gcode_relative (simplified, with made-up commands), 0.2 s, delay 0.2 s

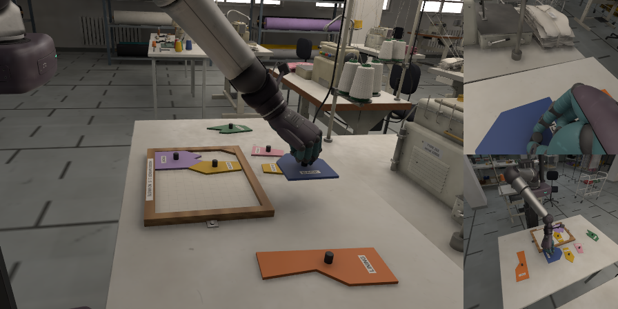R 684 -134 102, 29 23 -93, 62 -79 0, 2, tips 15 34 124, 16 59 125, 7 44 68, -10 40 61, -20 39 55. Base. Camera 310 -785 427, 27 87 -40, 96 -27 4

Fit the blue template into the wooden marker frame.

G91 G1 X-25.6 Y10.8 Z0.8 A0.0 B0.0 C-8.2 S0.0
